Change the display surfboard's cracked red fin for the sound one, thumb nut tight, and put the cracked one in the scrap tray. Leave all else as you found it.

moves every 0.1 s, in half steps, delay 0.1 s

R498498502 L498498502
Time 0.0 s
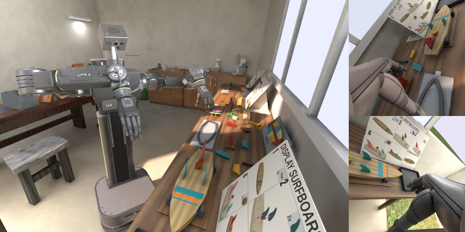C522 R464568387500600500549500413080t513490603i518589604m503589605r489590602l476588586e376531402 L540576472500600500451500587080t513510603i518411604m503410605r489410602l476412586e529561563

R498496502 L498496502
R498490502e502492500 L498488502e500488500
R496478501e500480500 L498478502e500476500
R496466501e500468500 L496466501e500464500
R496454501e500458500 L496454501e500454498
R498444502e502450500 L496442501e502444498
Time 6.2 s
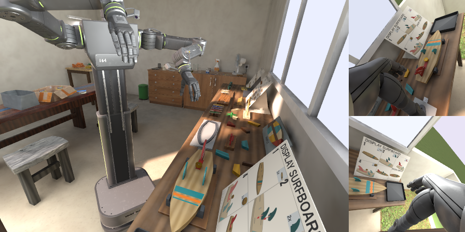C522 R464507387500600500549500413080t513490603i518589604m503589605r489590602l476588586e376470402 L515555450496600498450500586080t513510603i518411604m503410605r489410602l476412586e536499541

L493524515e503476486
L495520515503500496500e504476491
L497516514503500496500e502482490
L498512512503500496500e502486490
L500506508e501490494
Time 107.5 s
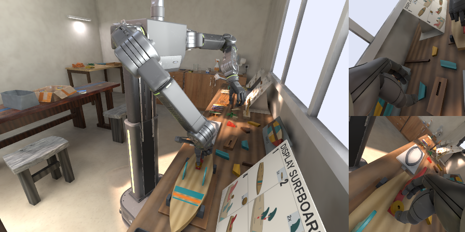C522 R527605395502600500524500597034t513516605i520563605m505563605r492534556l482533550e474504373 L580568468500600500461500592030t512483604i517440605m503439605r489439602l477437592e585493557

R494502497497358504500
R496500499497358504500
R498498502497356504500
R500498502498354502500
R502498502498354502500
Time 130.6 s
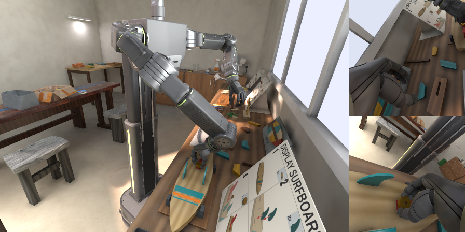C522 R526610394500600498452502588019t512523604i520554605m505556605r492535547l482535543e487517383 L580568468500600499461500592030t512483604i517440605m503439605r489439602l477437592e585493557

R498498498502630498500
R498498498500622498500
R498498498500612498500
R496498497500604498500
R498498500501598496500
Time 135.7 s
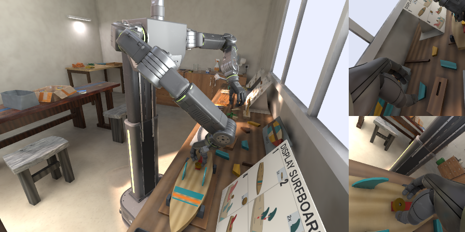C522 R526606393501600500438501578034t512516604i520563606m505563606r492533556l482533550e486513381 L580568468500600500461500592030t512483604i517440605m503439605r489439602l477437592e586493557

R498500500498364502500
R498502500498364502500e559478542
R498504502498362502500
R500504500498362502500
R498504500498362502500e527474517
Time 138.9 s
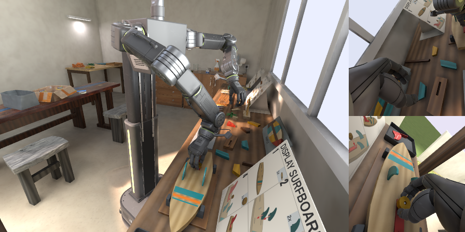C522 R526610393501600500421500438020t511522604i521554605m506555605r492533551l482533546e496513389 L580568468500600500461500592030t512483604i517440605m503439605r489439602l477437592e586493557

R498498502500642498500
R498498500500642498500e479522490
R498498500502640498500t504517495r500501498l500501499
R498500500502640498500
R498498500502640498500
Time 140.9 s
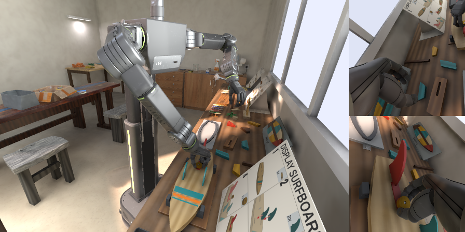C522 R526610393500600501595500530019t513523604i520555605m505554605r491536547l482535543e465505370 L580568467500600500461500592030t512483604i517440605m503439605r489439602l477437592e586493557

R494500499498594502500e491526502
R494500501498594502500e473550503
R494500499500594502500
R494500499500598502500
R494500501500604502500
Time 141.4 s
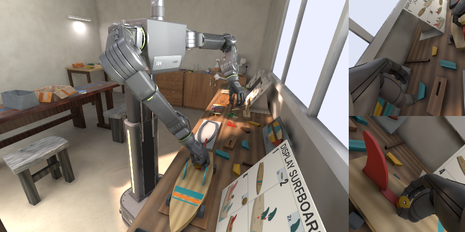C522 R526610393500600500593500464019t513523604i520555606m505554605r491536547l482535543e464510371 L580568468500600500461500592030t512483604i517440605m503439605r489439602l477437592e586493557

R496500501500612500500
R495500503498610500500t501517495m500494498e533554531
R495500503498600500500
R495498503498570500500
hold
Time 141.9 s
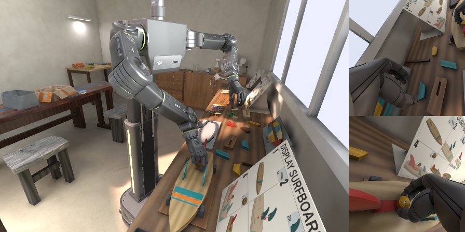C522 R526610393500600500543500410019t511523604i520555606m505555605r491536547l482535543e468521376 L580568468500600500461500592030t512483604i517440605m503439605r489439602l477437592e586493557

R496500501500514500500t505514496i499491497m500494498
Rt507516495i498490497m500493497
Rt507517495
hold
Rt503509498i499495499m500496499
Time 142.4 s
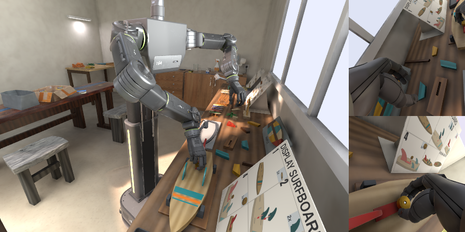C522 R526610393500600500528500404019t510523604i520555605m505555605r491536547l482535543e469523378 L580568468500600500461500592030t512483604i517440605m503439605r489439602l477437592e586493557

Rt499500500i501500500m500500501
R498496502500494500500t500499500i500501500m500501500
R497490504500480500500t500498500i500501500m500502500
R499488504500460500500t500498500i500502500e489474484
R500488502500436500500t500497500i500502500m500502500e480460476
R498492502500420500500t501495500i500506499m500506499r500500501l500499503e464466475
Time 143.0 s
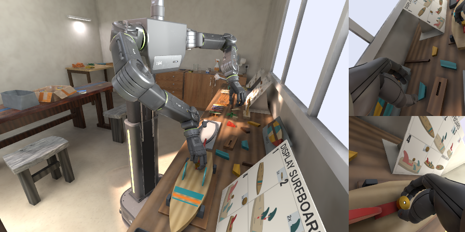C522 R526609393500600500537500407024t509521604i521557606m505558606r491536547l482535543e468521376 L580568468500600500461500592030t512483604i517440605m503439605r489439602l477437592e586493557

R498496502500410500500t502496500i499505499m500506499r500498505e439480476
R496502499500414500500t503497500r500499504l500498505e436492482
R496508499500428500500m500501500l500500503
R496510497500450498500m500499500r500500502l500500502
Rl501500501
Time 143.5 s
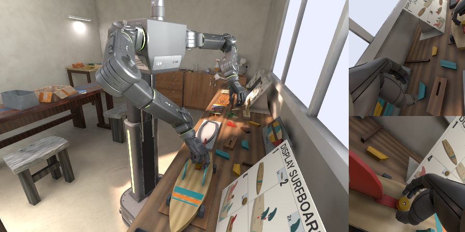C522 R526609393499600500581500442035t512516604i520563605m505564605r492534551l481533547e459517372 L580568468500600500461500592030t512483604i517440605m503439605r489439602l477437592e586493557

Rr500500502
Rr500500502l500500501
Rl500500501
Rr500500502
Rt500502500i500498500m500498500l501499501
Rt500504500i500496500m500495500
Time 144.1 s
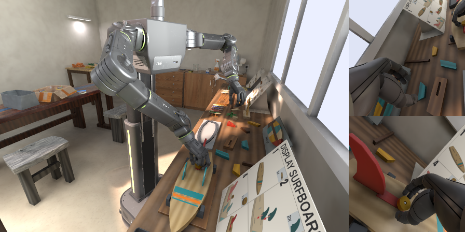C522 R526610393500600500587500452034t512516604i520563605m505563605r492534555l482533549e457517372 L580568468500600500461500592030t512483604i517440605m503439605r489439602l477437592e586493557

hold
Rt500504500i500496500m500495500
Rt500503500i500496500m500495500
Rt500503500m500495500
R496500501500506500500t500499500i500496500m501500500
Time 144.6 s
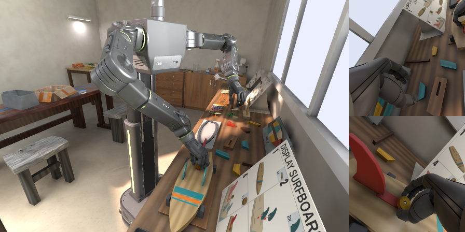C522 R526610393500600500587500451024t512520604i520557605m505556605r492534555l482533550e457517372 L580568468500600500461500592030t512483604i517440605m503439605r489439602l477437592e586493557

R496500501500526500500i500496500
R496500501500552500500t500501500i500501500m500498499
R498500502500578500500t501508498i499498499m499494498r500500499l500500499e527536519
R496500501500594500500t501515496i499495498m499491497r500500497l500500498
R496500501500596500500t502518495i499492498m500490497
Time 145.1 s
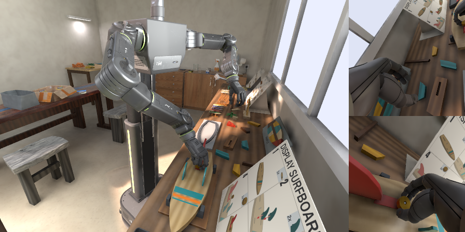C522 R526610393500600500569500428022t512522604i520556605m505556605r492534555l482533550e459520373 L580568468500600500461500592030t512483604i517440605m503439605r489439602l477437592e586493557

R496500501500588500500m500490496l501500498e550530528
R496498501498562500500m499489496r500500498l501501498
Rt505515496r500500498
Rt507515496m499488495r500500498l500500498
Rr500500498l500500498
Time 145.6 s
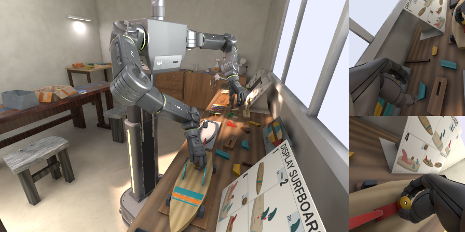C522 R526610393500600500528500404019t509523604i521554605m505556605r492534551l483533546e466526378 L581568468500600500461500592030t512483604i517440605m503439605r489439602l477437592e586493557

hold
Rm500490496r500500498l500500498
Rt503508498i499496499m500495498r500500499l500500499
Rt499500500i500499500m500501500r500500501l500500501
Rt499499500i500501500m500502500
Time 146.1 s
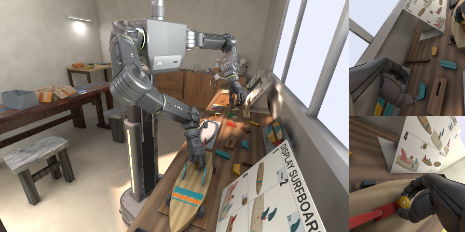C522 R525610393500600500528500404020t510523604i521556605m505555605r492534549l482533544e467526378 L580568467500600500461500592030t512483604i517440605m503439605r489439602l477437592e586493557

Rt500498500i500501500m500502500
Rt500498500i500502500m500502500
Rt500497500i500502500m500503500
Rt501495500i500506500m500506500r500500502l500500501
Rt502495500i499505500r500500503l500499503
Rt503496501r500500504
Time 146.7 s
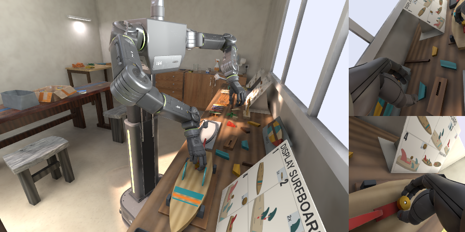C522 R526610393500600500528500404031t510518604i521561605m505562605r492534551l482533546e467526378 L580568468500600500461500592030t512483604i517440605m503439605r489439602l477437592e586493557

Rm500501500r500500502l500500503
Rr500500502
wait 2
R498498500
R498488500e513480494
R498474500e523460488
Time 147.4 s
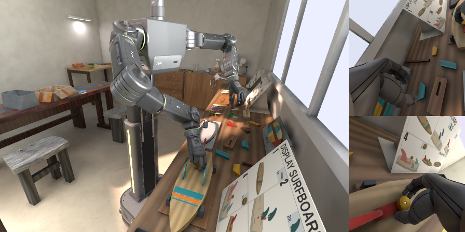C522 R526610393500600500528500404036t512515605i520563605m505564605r492534555l482533550e467526378 L580568468500600500461500592030t512483604i517440605m503439605r489439602l477437592e586493557

R498454502e532440484
R498438502e536420480
R493426497502496502500e523414478
R486422487502488502500e495416473
R473420470500474502500e456418465
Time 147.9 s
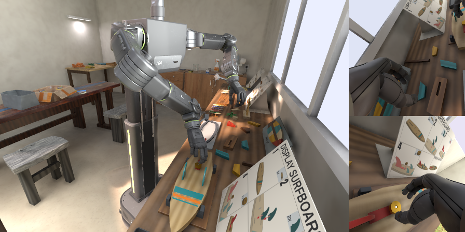C522 R526599393501600500529500404036t512515605i520563605m505564605r492534555l482533550e472514375 L580568468500600500461500592030t512483604i517440605m503439605r489439602l477437592e586493557

R456422453500456502500e412414459
R444424441500440502500e371420461
R437428435500432500500e330440472
R442438440500438500500e329464488
R454452453500450498500e355486503
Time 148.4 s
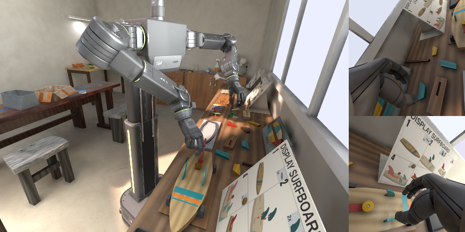C522 R516584383500600500560500420036t512515605i520563605m505564605r492534555l482533550e453498367 L580568468500600500461500592030t512483604i517440605m503439605r489439602l477437592e586493557

R471468470498466498500e407498509
R485484483
hold
R498496500
hold
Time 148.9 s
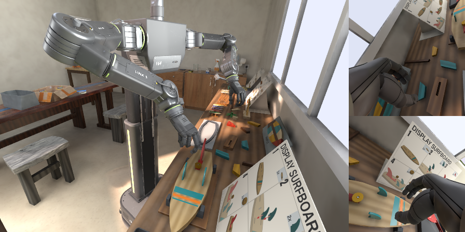C522 R512579377501600499575499433036t512515605i520563605m505564605r492534555l482533550e433496368 L580568467500600500461500592030t512483604i517440605m503439605r489439602l477437592e586493557

hold
hold
hold
hold
R498500502
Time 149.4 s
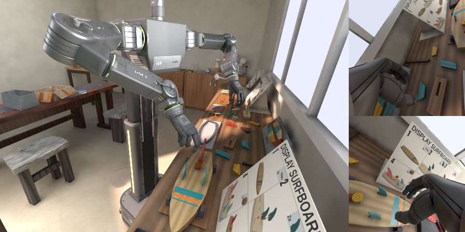C522 R512578377501600499574499433036t512515605i520563605m505564605r492534555l482533550e433496368 L580568468500600500461500592030t512483604i517440605m503439605r489439602l477437592e586493557

hold
hold
hold
hold
hold
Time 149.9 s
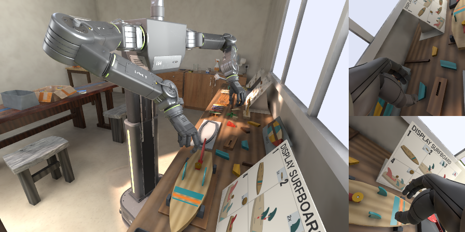C522 R511578377501600499574499433036t512515605i520563605m505564605r492534555l482533550e433496368 L580568467500600500461500592030t512483604i517440605m503439605r489439602l477437592e586493557

done
